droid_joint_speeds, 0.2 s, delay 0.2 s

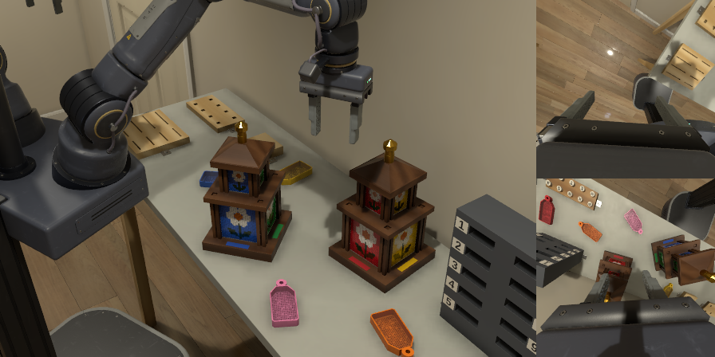R joints 16 39 -101 73 46 91 70, 197 -652 343, 0 0 -100, -12 99 0, 60. L joints 6 8 -10 94 -19 74 -12, 401 382 334, 0 0 -100, 0 -100 0, 110. Torso joints 582. Base. Camera -635 -1119 885, 67 49 -56, 57 -82 -4

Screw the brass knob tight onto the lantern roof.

done
